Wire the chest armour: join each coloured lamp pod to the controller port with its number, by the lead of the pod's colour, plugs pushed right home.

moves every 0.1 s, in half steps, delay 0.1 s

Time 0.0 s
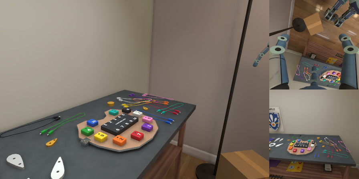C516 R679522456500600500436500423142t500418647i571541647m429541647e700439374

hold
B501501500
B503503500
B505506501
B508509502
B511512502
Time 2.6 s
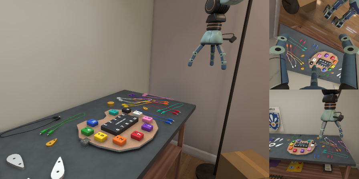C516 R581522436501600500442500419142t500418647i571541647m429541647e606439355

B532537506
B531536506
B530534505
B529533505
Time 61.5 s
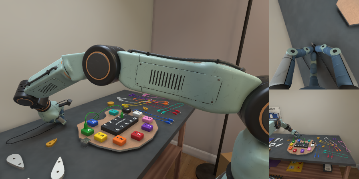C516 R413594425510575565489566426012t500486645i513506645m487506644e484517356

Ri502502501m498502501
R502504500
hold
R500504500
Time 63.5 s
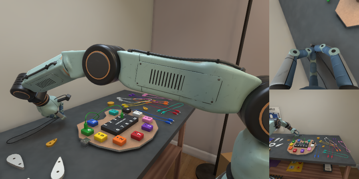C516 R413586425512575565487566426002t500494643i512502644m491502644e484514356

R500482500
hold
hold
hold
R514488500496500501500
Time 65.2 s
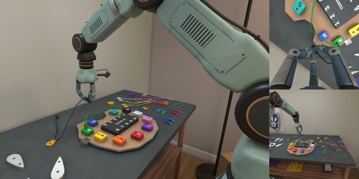C516 R453564422496600505475504403002t500494643i511502644m491502644e518466367

R574494496463502511500t501518488
R574498494463502509500t501518488
R576504492463502509500t501517488
R579508489463502511500
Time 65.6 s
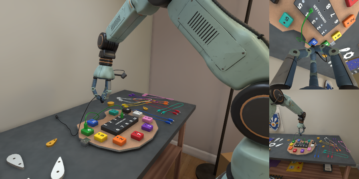C516 R467563421489598482474480406002t500494643i511502644m491502644e524464371

R583510489463504511500t501517489i464488471m532488474
R589510490461504511500t501517489i464488470
R588514494465502509500t501516489
R561532500473500508500t501516489i464489471m532489474
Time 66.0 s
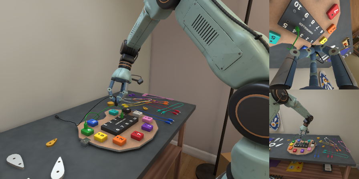C516 R487564417479586454474450418002t500494643i511502644m491502644e534465381

R527550504480500505500t501516489i465489471
R506546503490500501500t501516489
R502532502t501516490
R502514500500500500500t501516490i464489471
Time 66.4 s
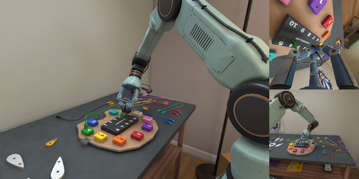C516 R493573417476579444476439424002t500494643i511503644m491502644e533472387

Rt501515490
Rt501515490i465490472
Rt501515490
Rt501515491m532489475
Rt501514491
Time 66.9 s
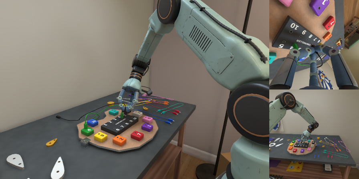C516 R493574417476579444476439424002t500494644i511503644m491502644e533472388

Rt501514491m532490475
Rt501514491i466490473
R500504500t501514491m531490475
R502520502t501514491
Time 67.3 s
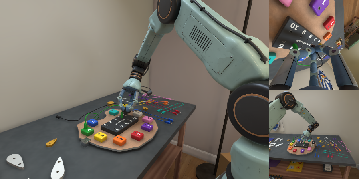C516 R493574417476579444476439424002t500494644i511503644m491502644e533472388

R502536502t501513491
R498532498500500498500t501513492
R493522495t501513492i465490473
R491516495500500500500t501513492i465490472m532490475
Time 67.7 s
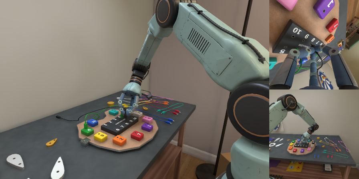C516 R493580417477579444476439425002t500494644i511503644m491502644e532475390

R493514495t501513491
R496512501t501513492i465491473
R500512502t501513492m531491476
R500514502t501512493i465489472m532490476
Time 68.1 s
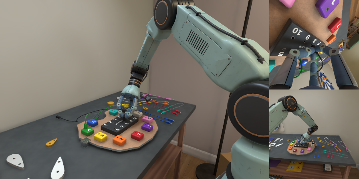C516 R492582417477579444476439425002t500494643i511504644m491503644e531476390

R500516498t501511493
R497514496t501510493m533490475
R499510496t501510494m532491476
Rt501509494i467488473
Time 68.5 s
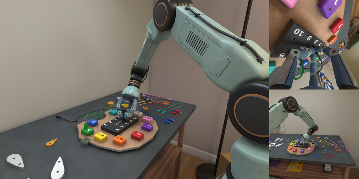C516 R492583417476579444476439425002t500495643i510505644m490503644e531477391

Rt501509494
Rt501509494
Rt501509494
Rt501509494m533491476
R500512498t501509495
R500518498t501509495i467488472
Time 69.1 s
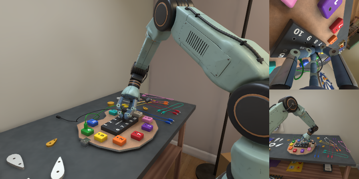C516 R492583417476579444476439425002t500495643i510505644m490503644e531477391

R502520498t501509495m533492476
R502518500t501509494
Rt501507495i467487473
R500516498t500515488i472484478m528485478
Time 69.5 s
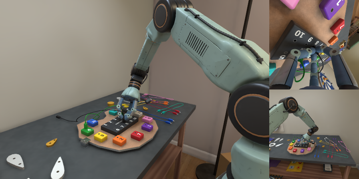C516 R492585417476579443476439425002t500496643i511506644m490505644e531478391

R500516498t500516488i471483477m529484477
Ri470483475m530484475
Rt500516488i468482474m531483474
Rt500517487i468482473m531483473
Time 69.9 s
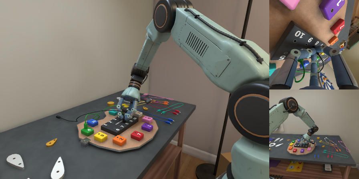C516 R492585417476579443476439425001t500498641i511505644m490505644e531478391

Ri467482472m532483472
hold
Rt500513490i474486481m525486481
R500508498t500505497i490495495m510495495
R500500498t500499500i501500500m499500500
Rt500497500i502501500m498501500
R500502498t500497500i502502500m497501500
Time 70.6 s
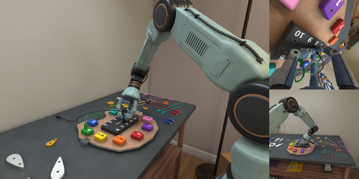C516 R492584417476579444476439425004t500496642i513506645m489505644e531478391

R500498500m498501500
R500490502i501501500
R504472512t500499500
R505450522502498500500t500493502i500500501m499501501
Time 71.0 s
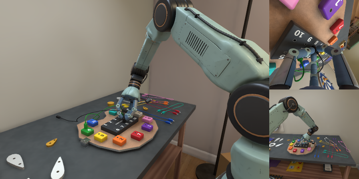C516 R492584417477579444476439425009t500494642i514508645m487506644e531477391

R491428525510494503500t500491503i501501501m498502501
R473416522521488503500t500491503i501501501m498502502
R450426515527484504500t500494503i501501501m498502502
R429446510531480506500i501501501
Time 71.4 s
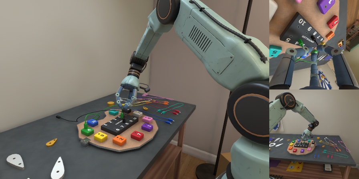C516 R489568423478584451481447417017t500484645i515508646m485508646e532469384

R420466509531480506500t500498501
R422478507531480506500
R426486506533482506500
R426490506533482506500
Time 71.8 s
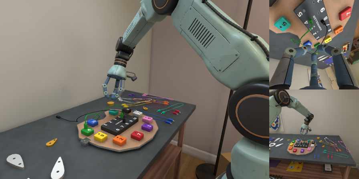C516 R472561425481593469497468405021t500481647i516509646m484509647e527466377

R428496506531480506500
R430500505531480506500
R432502505533482508500
R432502505533482508500
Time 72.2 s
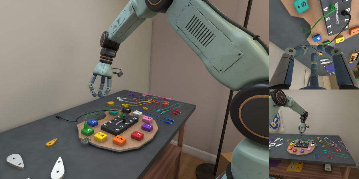C516 R457560427480597489512491401021t500481647i516509646m484509647e521467372

R432502505533482506500
R432504505533480506500
R434504505533480508500
R434506505531482508500
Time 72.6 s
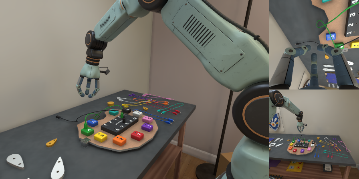C516 R444561428477597507525513404021t500481647i516509646m484509647e517468369

R432512505533482506500
R434522507533482506500
R436534507533480506500
R438542506531480506500
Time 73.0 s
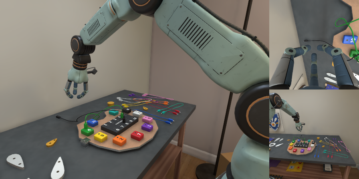C516 R429563430470592526537536414021t500481647i516509646m484509647e511471366

R442554506531482508500
R444564506533482508500
R450566505529484506500
R457562508525486505500
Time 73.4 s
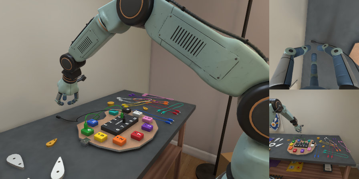C516 R416574432461582541547556432021t500481647i516509646m484509647e504479365

R467554509519488504500
R477546511512492502500
R487534512506496503500
R491522511
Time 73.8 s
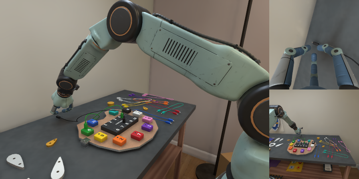C516 R407586434455575548551566445021t500481647i516509646m484509647e497491367

R497510506
hold
R500500502
hold
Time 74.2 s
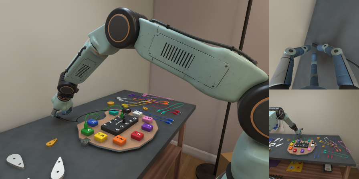C516 R407589434454575549551567445021t500481647i516509646m484509647e497492367

hold
R500500500
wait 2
R495500507500490498500
R490500514500480498500
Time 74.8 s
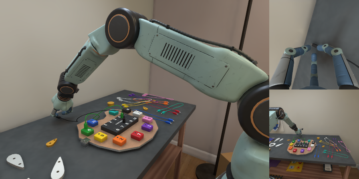C516 R406589435454575548551567446021t500481647i516509646m484509647e497492368

R488510516500476498500
R488522514500476500500
R491528511
R495524507
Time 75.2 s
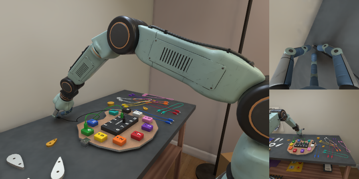C516 R404592438448575540560566455021t500481647i516509646m484509647e497498372

R498518500500498500500
R498508500
hold
hold
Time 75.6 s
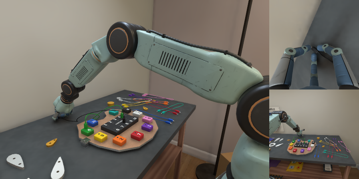C516 R403595438447575540560566456020t500481647i516509646m484509646e496500373

R500502500m499501500
hold
Ri501501500
Rm499502500
hold
Ri501501501m499502501
R500502500t500505500i497499501m503499501
R500504500
R500508500t500505500i496498500m504498500
R500510500t500505500i495498500m505498500
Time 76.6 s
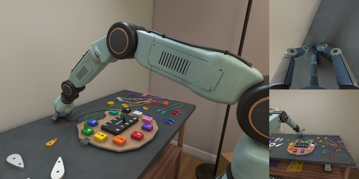C516 R403595438447575540560566456016t500485647i514508647m485508647e496500373

R500510500i495499500
R500510502t500502498i496500498m504500498
R498510502t500508495i488496493m512496493
Rt500513492i482493488m518493488
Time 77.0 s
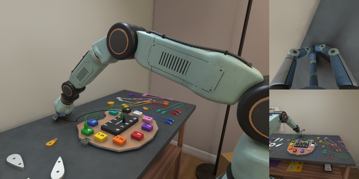C516 R403595438447575540560566456008t500489646i512504646m488504646e496500373

R500500500t500516490i477490484m523491484
R500488500t500521486i471487478m529487478
R500470500t500521485i470486475m531486475
R500450500t500520486i469486474m532486474
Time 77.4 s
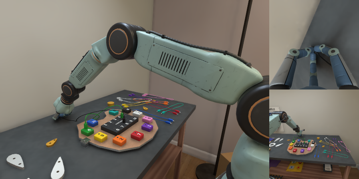C516 R403594439447575540560566456002t500494643i510502644m489502644e497499372

R500446500t500519487i469487475
R500456500
R500472500i469487474m533487473
hold
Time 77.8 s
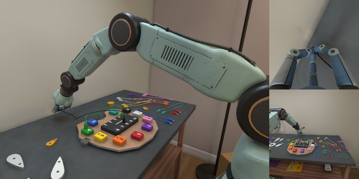C516 R403585439447575540560566456002t500494643i510502644m489502644e498494371

hold
Ri469487475m533487474
Rt500518488
R510490499496504501500i469488475
R530476500490510497500m533488474
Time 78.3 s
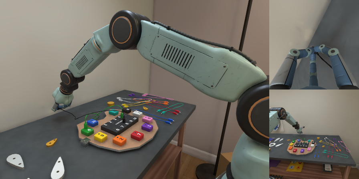C516 R404583438447575540560566455002t500494643i510502644m489502644e499492371

R548460499481516496500
R561452500475522495500t500517488
R563450500473526496500t500517489m533488474
R561452500471526496500
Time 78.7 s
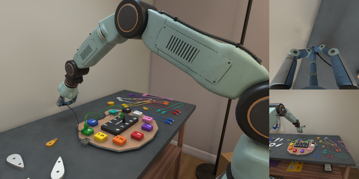C516 R415575438454582536554557438002t500494643i510502644m489502644e506481370

R559458502471526494500t500516489i469489476m533489474
R557460502469526494500
R557464504469526494500m532489475
R555468505471526494500t500515490
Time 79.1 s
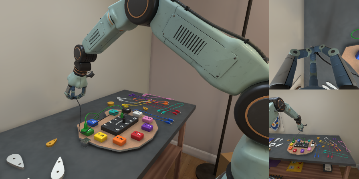C516 R426567438462589527543543421002t500494643i510502644m489502644e510476371

R555474507471526494500
R556480509471526494500
R554482511471526494500
R556484513471526496500i469489476
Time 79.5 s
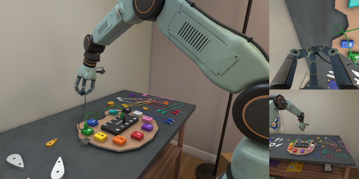C516 R440561440470595512525520405002t500494643i510502644m489502644e517472374

R556490513471526496500m533490474
R556494513471526494500
R556498515471524494500t500514491m533490475
R557498517471524496500i469490476
